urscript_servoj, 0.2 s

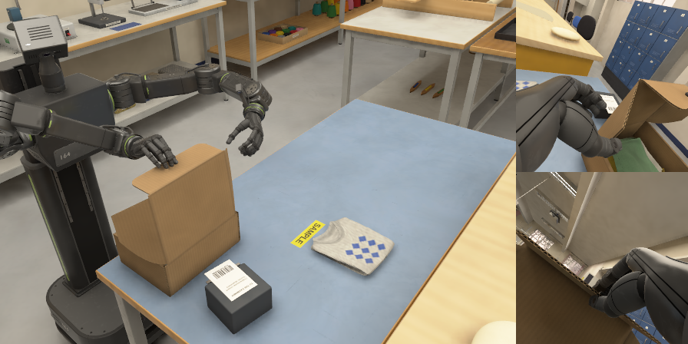R joints 129 14 -129 111 14 -81 128, 616 -16 306, 89 2 -46, 46 1 89, 2, tips 13 31 104, 17 45 106, 3 46 105, -11 44 103, -23 42 91. L joints 95 54 -89 73 148 -47 12, 625 200 261, -14 -89 -42, -99 16 0, 44, tips 12 -11 104, 17 -68 105, 3 -68 105, -10 -68 102, -23 -70 92. Torso joints 618. Base. Camera 1403 -579 882, -56 62 -55, 76 65 -4
servoj([2.2488, 0.2472, -2.2575, 1.9302, 0.2377, -1.4073, 2.2288]) # right
rq_move(248) # right
set_thumb([0.013, 0.031, 0.104]) # right
set_index([0.017, 0.045, 0.106]) # right
set_middle([0.003, 0.046, 0.105]) # right
set_ring([-0.011, 0.044, 0.103]) # right
set_little([-0.023, 0.042, 0.091]) # right
servoj([1.6562, 0.9509, -1.5535, 1.2761, 2.5830, -0.8266, 0.2101]) # left
rq_move(114) # left
set_thumb([0.012, -0.011, 0.104]) # left
set_index([0.017, -0.068, 0.105]) # left
set_middle([0.003, -0.068, 0.105]) # left
set_ring([-0.010, -0.068, 0.102]) # left
set_little([-0.023, -0.070, 0.092]) # left
set_torso([0.618])
set_base([0.000, 0.000, 0.0000])

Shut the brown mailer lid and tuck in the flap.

servoj([2.2908, 0.1358, -2.3944, 1.9100, 0.2526, -1.4200, 2.3907]) # right
rq_move(255) # right
set_thumb([0.015, 0.046, 0.099]) # right
set_index([0.017, 0.037, 0.102]) # right
set_middle([0.004, 0.041, 0.103]) # right
set_ring([-0.010, 0.041, 0.101]) # right
servoj([1.6536, 0.9448, -1.5525, 1.2647, 2.5853, -0.8313, 0.2062]) # left
set_ring([-0.010, -0.067, 0.102]) # left
set_little([-0.024, -0.070, 0.092]) # left
set_base([0.000, 0.000, 0.0001])
